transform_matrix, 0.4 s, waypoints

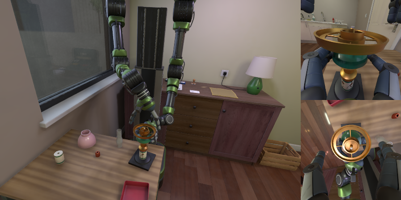R 552 85 1005, 0 0 -100, -20 -98 0, 126, tips 0 -75 145, 12 74 146, -12 74 146. L 550 83 921, 98 -19 0, -19 -98 0, 67, tips 0 43 145, 12 -38 146, -12 -44 146. Base. Camera 1175 179 1420, -91 -11 -41, -14 99 6
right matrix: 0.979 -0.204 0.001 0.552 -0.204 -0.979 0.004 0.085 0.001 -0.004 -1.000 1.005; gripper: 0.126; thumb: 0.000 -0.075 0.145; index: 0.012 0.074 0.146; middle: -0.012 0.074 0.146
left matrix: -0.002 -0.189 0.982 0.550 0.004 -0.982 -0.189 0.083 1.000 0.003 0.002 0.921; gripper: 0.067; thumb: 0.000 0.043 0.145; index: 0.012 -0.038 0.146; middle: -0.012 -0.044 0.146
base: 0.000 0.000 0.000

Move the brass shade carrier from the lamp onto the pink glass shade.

right matrix: 0.979 -0.206 0.002 0.553 -0.206 -0.979 0.006 0.084 0.001 -0.006 -1.000 0.970; thumb: 0.000 -0.074 0.146; middle: -0.012 0.074 0.147
left matrix: 0.000 -0.187 0.982 0.550 0.000 -0.982 -0.187 0.085 1.000 0.000 0.000 0.920; gripper: 0.052; thumb: 0.000 0.002 0.133; index: 0.012 -0.010 0.140; middle: -0.012 -0.009 0.138
